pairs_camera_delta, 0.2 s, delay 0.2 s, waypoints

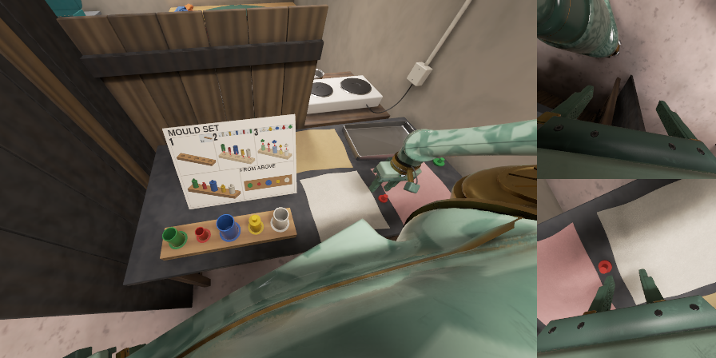R 395 31 633, -1 57 82, -100 4 -4, 43. L -346 417 396, 0 57 82, -89 38 -26, 110. Base. Head -28 55. Camera 628, 0 -57 -82

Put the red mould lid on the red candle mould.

R: position x=+50 y=+12 z=+20 rotation rx=-0.1 ry=+2.1 rz=+2.9 | L: position x=+0 y=+0 z=+0 rotation rx=-0.2 ry=-0.4 rz=-0.3 | base forward=+0 left=+0 turn_left=+0.0
